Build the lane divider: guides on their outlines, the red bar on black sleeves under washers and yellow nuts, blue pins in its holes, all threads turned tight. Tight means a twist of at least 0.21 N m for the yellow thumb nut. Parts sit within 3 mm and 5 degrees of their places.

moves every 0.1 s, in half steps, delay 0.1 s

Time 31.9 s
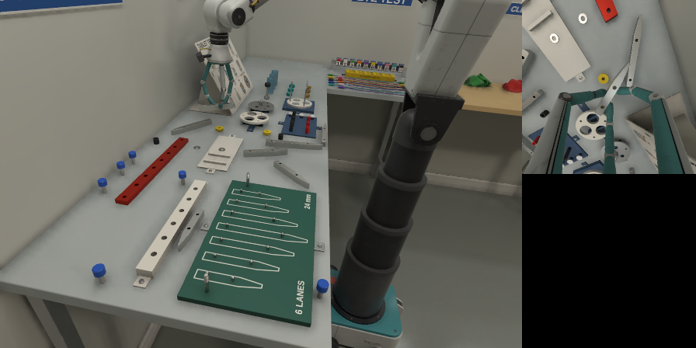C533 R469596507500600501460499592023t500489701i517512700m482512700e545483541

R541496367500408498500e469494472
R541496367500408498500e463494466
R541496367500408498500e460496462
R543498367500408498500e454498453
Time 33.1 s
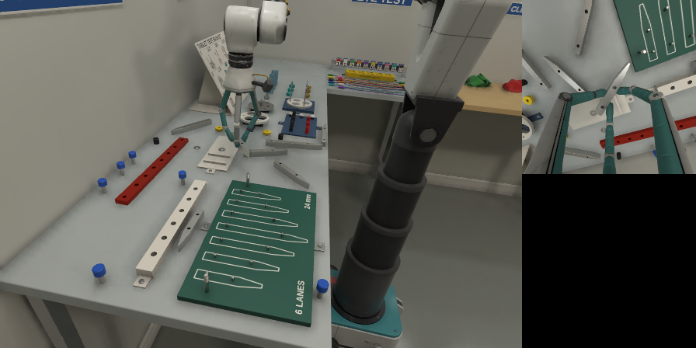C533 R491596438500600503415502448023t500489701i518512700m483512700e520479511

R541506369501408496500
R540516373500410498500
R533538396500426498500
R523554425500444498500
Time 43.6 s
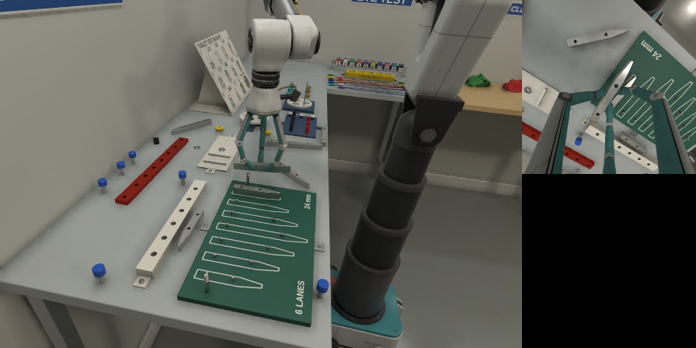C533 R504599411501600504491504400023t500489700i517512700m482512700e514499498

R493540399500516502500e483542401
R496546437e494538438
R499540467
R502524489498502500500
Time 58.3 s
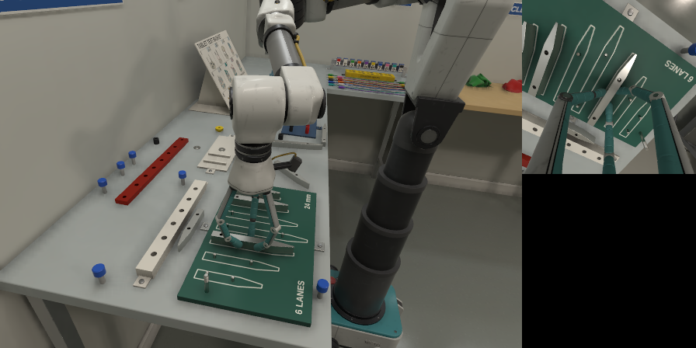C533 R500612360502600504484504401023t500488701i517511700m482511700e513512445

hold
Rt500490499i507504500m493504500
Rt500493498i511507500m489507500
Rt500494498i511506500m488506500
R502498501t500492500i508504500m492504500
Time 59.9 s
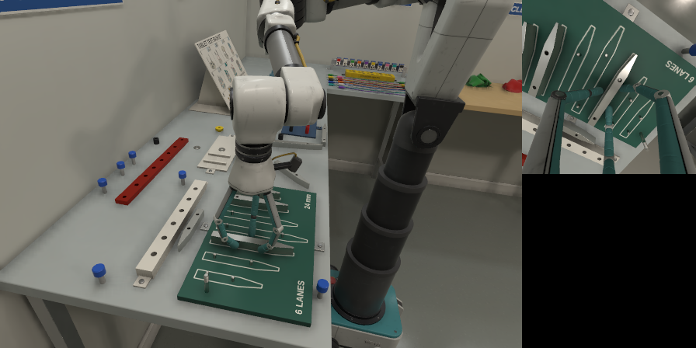C533 R500612361501600504484504401039t500480700i525515700m475514700e513512445

R502440500
R502456501
hold
hold
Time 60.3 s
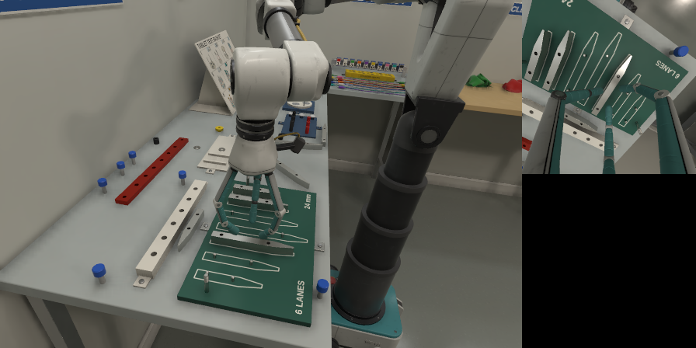C533 R500602361501600504484504401039t500480700i525515700m475514700e511507447

R502498500
hold
B499501500
B495507501
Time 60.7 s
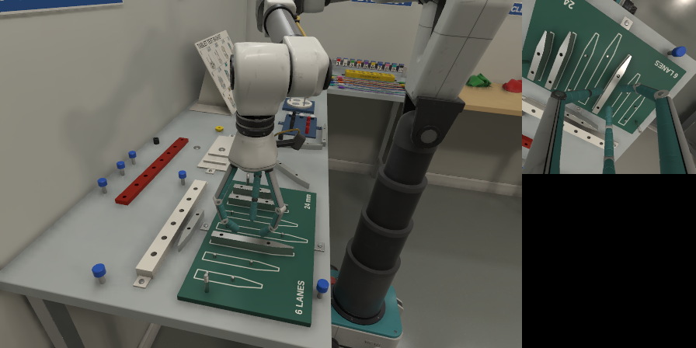C533 R500601361501600504484504401039t500480700i525515700m475514700e511506447

B487517503
B477529505
B470539507
B466544508
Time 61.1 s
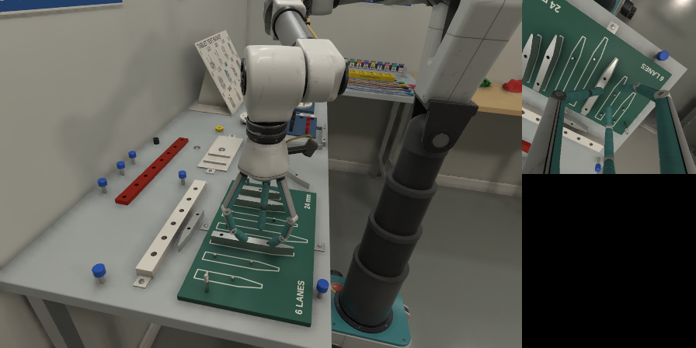C533 R506601351502600503485503401039t500480700i525515700m475514700e515507437

B465544507
B467540507
B473532506
B481522504
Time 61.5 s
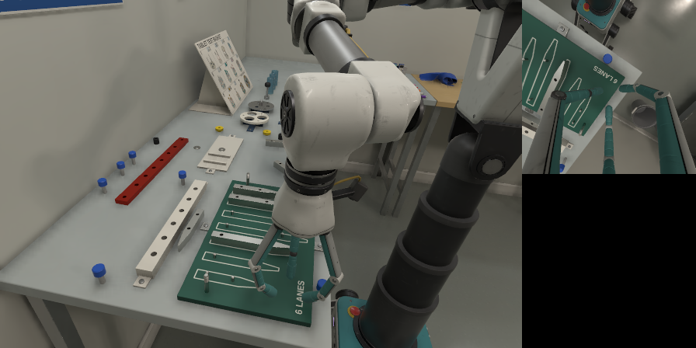C533 R518602324501600504487505401039t500480700i525515700m475514700e525507413

B491510502
hold
hold
hold
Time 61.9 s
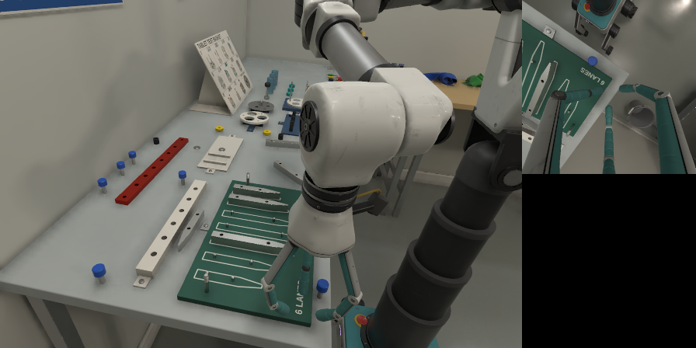C533 R521601320501600504487504401039t500480700i525515700m475514700e528506408

hold
hold
hold
hold
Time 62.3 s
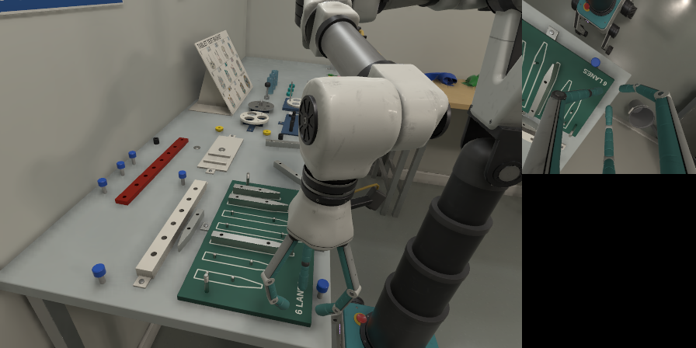C533 R521601321501600504487504401039t500480700i525515700m475514700e528506407

hold
hold
hold
hold
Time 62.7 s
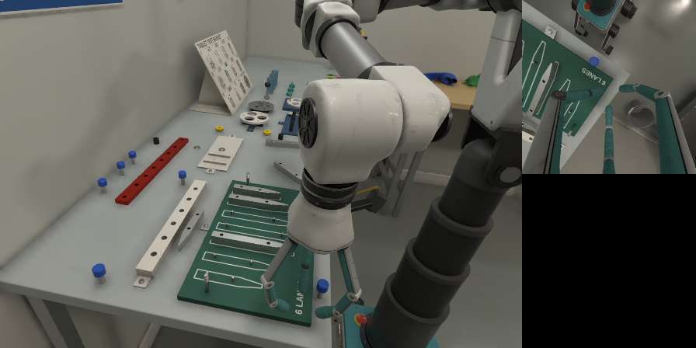C533 R521601320501600504487504401039t500480700i525515700m475514700e528507406

R502498500
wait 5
R501498498
hold
hold
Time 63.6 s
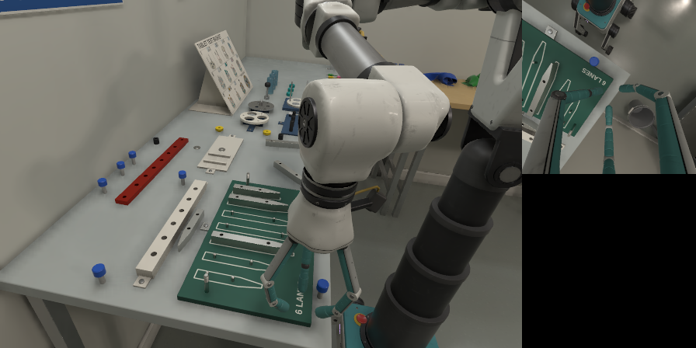C533 R521601320501600504487504401039t500480700i525515700m475514700e528507407

hold
R503484512500502500500t500495500i497498500m503498500
R505468530500504500500
R506462568500512500500
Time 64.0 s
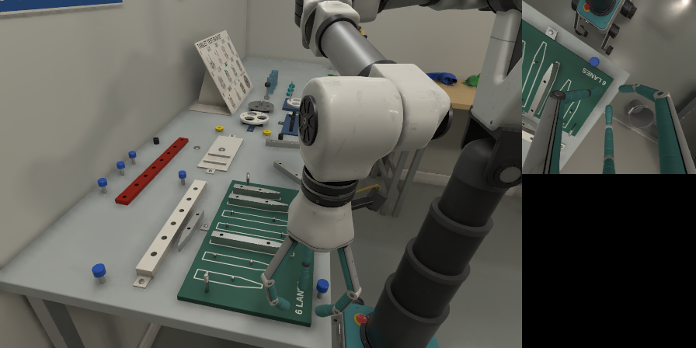C533 R521600321501600504487504401039t500477700i524514700m477513700e528506407

R508468605499520502500
R509480634499526502500e486480635
R510490648498530500500e495482647
R513496651500530500500
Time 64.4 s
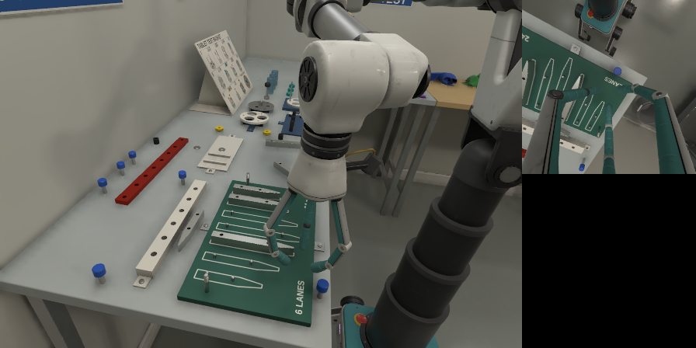C533 R522595339500600503475503403038t500475700i522513700m478512700e525503424

R513498653500530500500
R513498651500530500500
R513498651500532500500
R512498649500532500500e551490646
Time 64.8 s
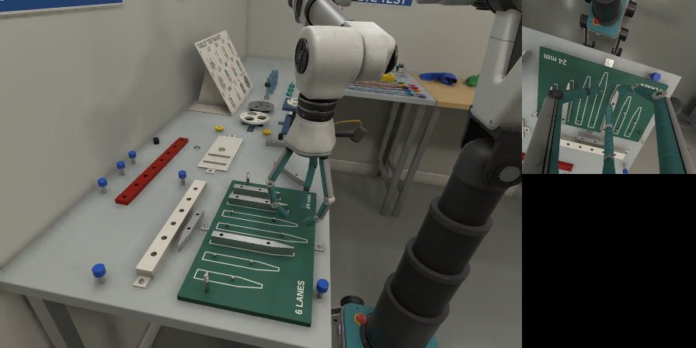C533 R523595367500600501457501410038t500475700i522513700m478512700e528501451

R510498648500530500500e560484640
R510498648500530500500
R512500647500530500500
R510498648500532500500
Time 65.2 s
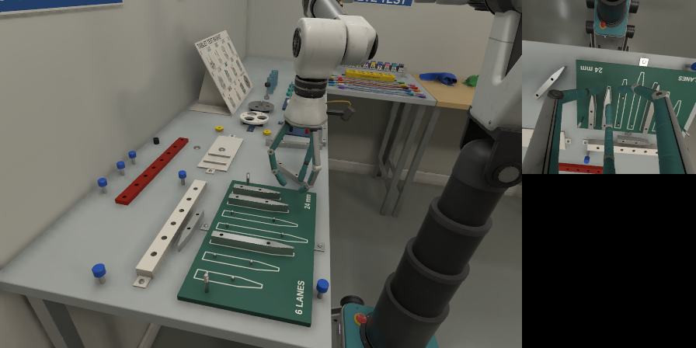C533 R525595393500600500441501419038t500475700i522513700m478512700e538499477

R512500647500530500500
R512506647500530500500e613488613
R511518641500530500500
R510542613500526500500
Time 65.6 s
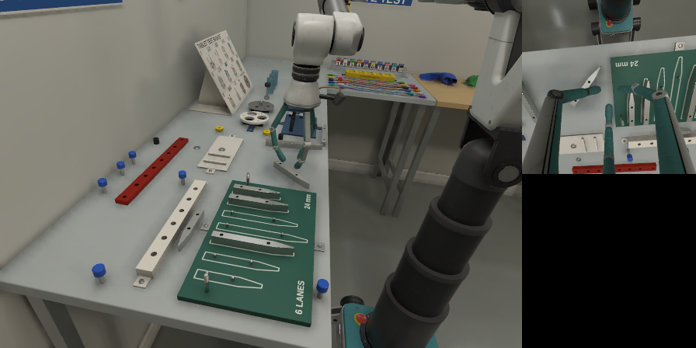C533 R526596420500600499427500432038t500475700i522513700m478512700e556498500

R507562581502518500500
R504564544502510500500
R502550518
R501528504
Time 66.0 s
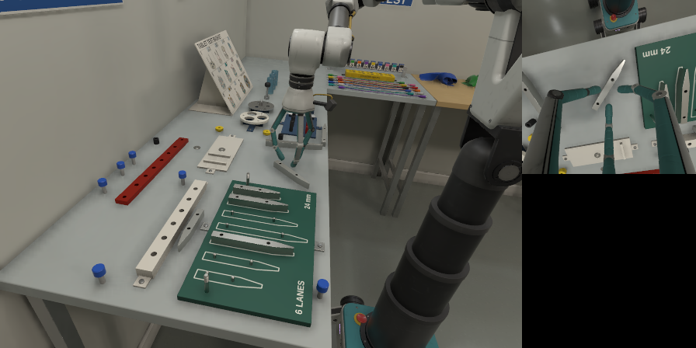C533 R527606434500600499420500440038t500475700i522513700m478512700e568501509

hold
R501502498
hold
hold
hold
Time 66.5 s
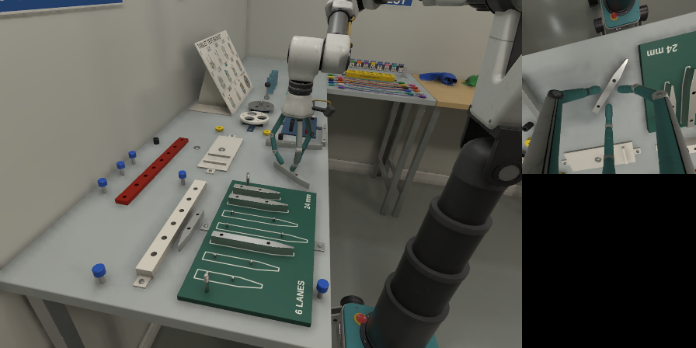C533 R527609434500600500420500440038t500475700i522513700m478512700e568503509

hold
hold
hold
R501496496
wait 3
R499508496
R499518496502502500500
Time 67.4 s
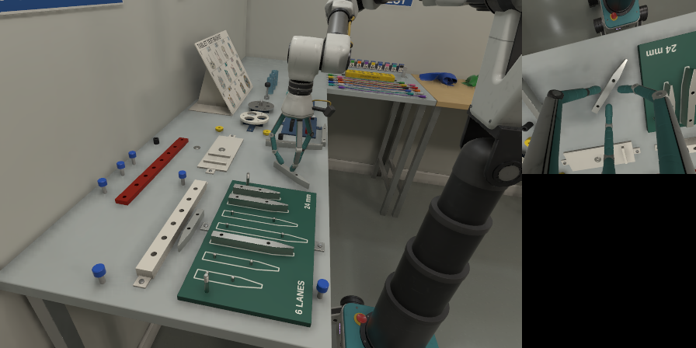C533 R527608434500600500420500440038t500475700i522513700m478512700e568503509

R499528496
R499532496
R501528498
R501522498
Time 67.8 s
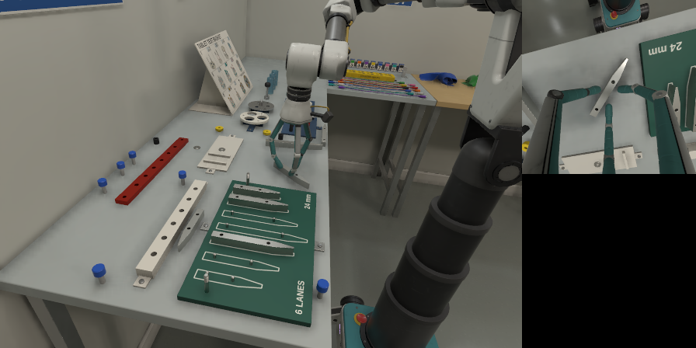C533 R527613434501600500419501441038t500475700i522513700m478512700e567505508

Re500500500
R501504498
hold
hold
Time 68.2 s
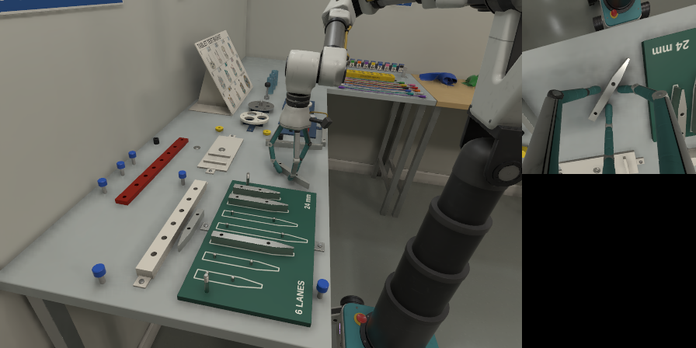C533 R527616434501600500419501441038t500475700i522513700m478512700e566507507

hold
Rt500512500i495497500m505497500
Rt500510501
Rt500511500
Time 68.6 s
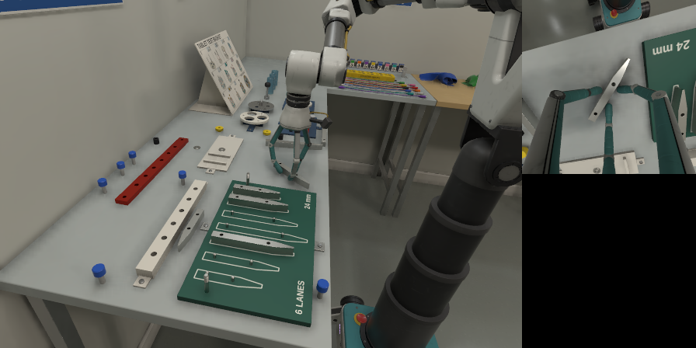C533 R527616434501600500419501441030t500481700i520512700m480511700e566507507

Rt500512499
Rt500513498m501499499
Rt500514497i499497499m502498498
Rt500517495i498494499m502495497
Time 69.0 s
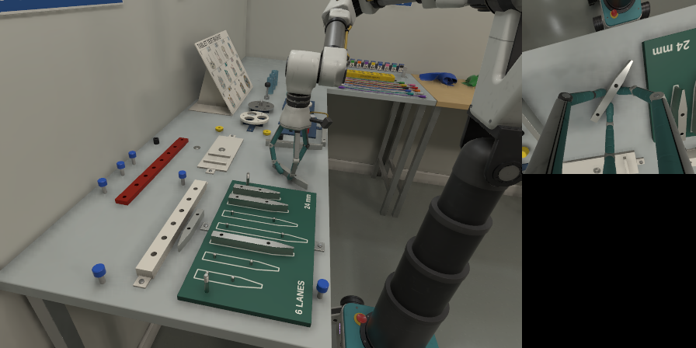C533 R527616434501600500419501441024t500488701i518513700m482513700e566506507

Rt500519493i498490498m503491496
Rt500520492i497487498m503486497
Ri497483497m504482497
hold
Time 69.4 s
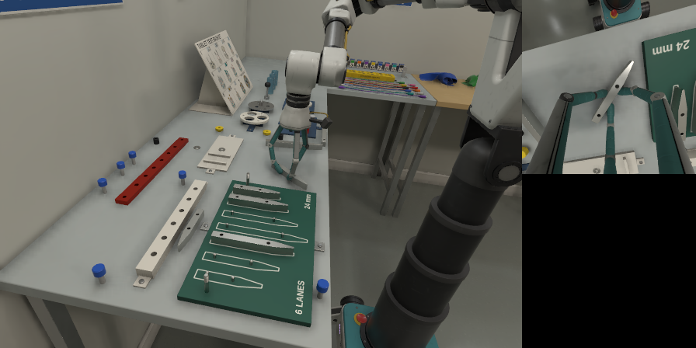C533 R527616434501600500419501441023t500491701i518514700m482514699e566507507

hold
R501480496t500505498i500496499m501496500
R498462490500498502500t500509496i499493499m501494500
R488438466500492502500t500513495i499491499m502491501
